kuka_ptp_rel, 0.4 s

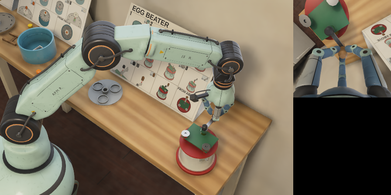R joints 49 33 66 7 75 -79, 391 -437 169, -1 1 -100, 88 48 0, 14, tips 0 -14 145, 13 9 146, -13 8 145. Torso joints 249. Base. Camera -356 -758 1170, 50 41 -76, 63 -78 0

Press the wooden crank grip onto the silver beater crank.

PTP_REL {A1 -0.27, A2 -0.08, A3 0.13, A4 -0.04, A5 -0.08, A6 0.27}
GRIP(0.4)
